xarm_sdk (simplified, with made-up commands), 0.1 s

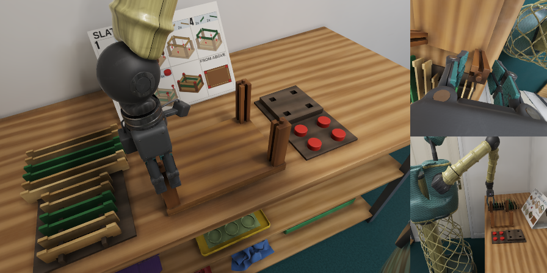R 545 67 942, 0 0 -100, -97 25 0, 53. Base. Camera 213 162 1361, 60 -37 -71, -60 -79 -9
arm.set_servo_cartesian([544.9, 67.0, 942.3, -179.9, 0.0, -104.5])
arm.set_gripper_position(406)
base.move(0.0, 0.0, 0.0)

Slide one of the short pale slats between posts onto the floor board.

arm.set_servo_cartesian([544.8, 67.0, 966.2, -179.8, -0.1, -104.4])
base.move(0.1, 0.0, 0.0)
